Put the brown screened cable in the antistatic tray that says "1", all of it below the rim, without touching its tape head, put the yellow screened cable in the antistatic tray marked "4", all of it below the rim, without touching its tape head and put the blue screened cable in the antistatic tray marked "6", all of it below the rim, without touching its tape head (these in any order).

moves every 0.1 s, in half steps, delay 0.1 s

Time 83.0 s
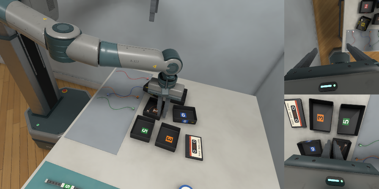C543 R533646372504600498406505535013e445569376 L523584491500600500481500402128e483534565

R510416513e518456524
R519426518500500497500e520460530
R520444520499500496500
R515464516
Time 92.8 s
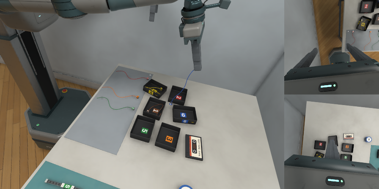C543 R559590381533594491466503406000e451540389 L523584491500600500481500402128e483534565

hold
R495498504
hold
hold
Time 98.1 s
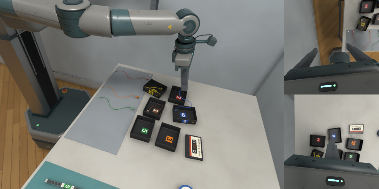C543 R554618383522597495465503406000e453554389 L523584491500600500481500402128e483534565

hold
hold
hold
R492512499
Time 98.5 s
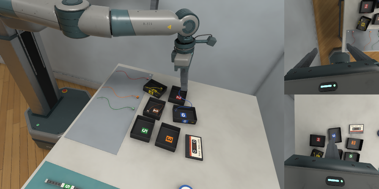C543 R553618384522597494465503406000e453554389 L523584491500600500481500402128e483534565

R492528496500502500500e504514505
R488550491500504500500e502524503
R489564488501506502500
R486574488501508502500
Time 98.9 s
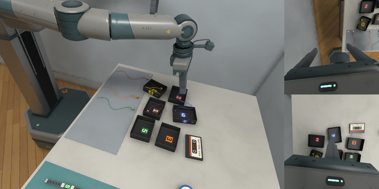C543 R553623382521598494463502407000e452556388 L523584491500600500481500402128e483534565

R488576484502510499500
R492568476504520495500
R497556467506534491500
R504544462507548487500
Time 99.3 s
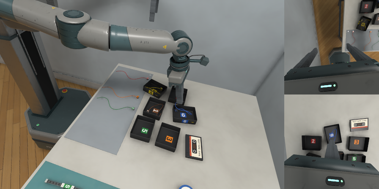C543 R552635379522597494457504410000e451562386 L523584491500600500481500402128e483534565

R511536462509558483500
R515532473511558482500
R517530487509552483500
R514532499506530488500
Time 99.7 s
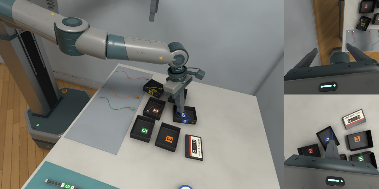C543 R554641374528596492432513427000e450567384 L523584491500600500481500402128e483534565

R508536507501510492500
R503534510496494495500
R500530510495488496500
R498520507
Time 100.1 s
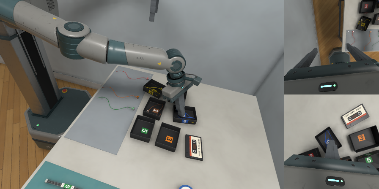C543 R556647374531594490428517432000e450571385 L523584491500600500481500402128e483534565

R496510505
hold
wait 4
R497496502
hold
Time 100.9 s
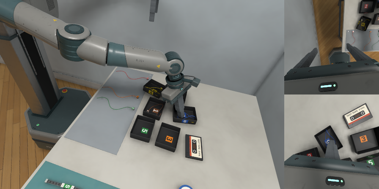C543 R556650375532594490431516430000e449573385 L523584491500600500481500402128e483534565

hold
hold
R497496502504510499500
R497496502508524497500e508496514
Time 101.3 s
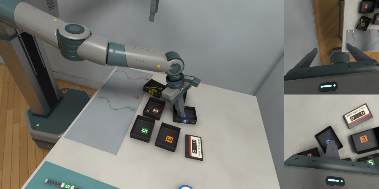C543 R556650375532594490431516430000e450573385 L523584491500600500481500402128e483534565

R497496502515544496500
R497494502520560493500
R495496504524570492500
R495496504526572491500
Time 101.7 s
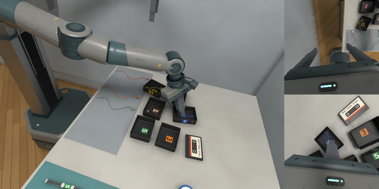C543 R557649375532594490416523450000e450572386 L523584491500600500481500402128e483534565

R495498504522564493500
R495496504516550495500
R495496504510530497500
hold
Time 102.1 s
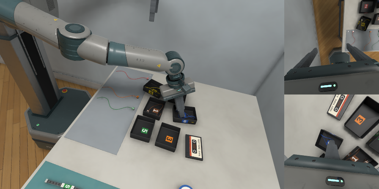C543 R557649375532594490406531484000e450572386 L523584491500600500481500402128e483534565

hold
R496498501
hold
hold
R497496502500500500514
